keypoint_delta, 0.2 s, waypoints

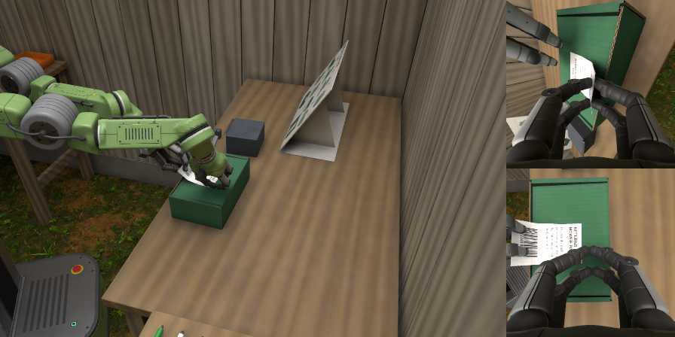R -96 745 906, 14 89 43, 95 0 -31, 0, tips 19 -8 145, 18 5 146, -18 9 145, -18 -5 145. L -194 750 978, 71 70 -12, -69 72 12, 0, tips 19 8 144, 18 -4 144, -18 -5 145, -18 7 144. Base. Camera 1640, 0 61 79, 100 0 0

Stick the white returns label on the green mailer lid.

R490513474501500499501499499t500502499i500497498m500497500r500502500 L500501504499500493499500492t500491495i500513493m500517490r500485493 B500501500
